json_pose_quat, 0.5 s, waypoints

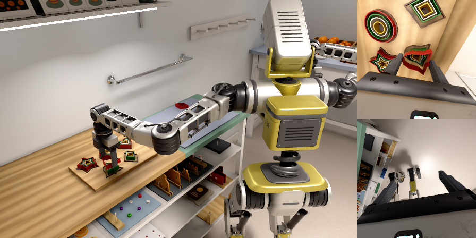R 336 -224 201, 0 0 -100, 0 -100 0, 110. L 17 676 68, 1 0 -100, -71 -71 -1, 68. Base. Camera -902 410 722, 88 -2 -47, -3 -100 -3
{"right": {"position": [0.336, -0.224, 0.201], "rotation": [0.000, -1.000, 0.001, 0.000], "gripper": 0.110}, "left": {"position": [0.017, 0.676, 0.068], "rotation": [0.003, -0.924, 0.383, -0.003], "gripper": 0.068}, "base": [0.000, 0.000, 0.000]}

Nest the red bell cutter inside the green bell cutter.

{"left": {"position": [0.016, 0.677, 0.061], "rotation": [0.004, -0.924, 0.383, -0.003], "gripper": 0.062}}
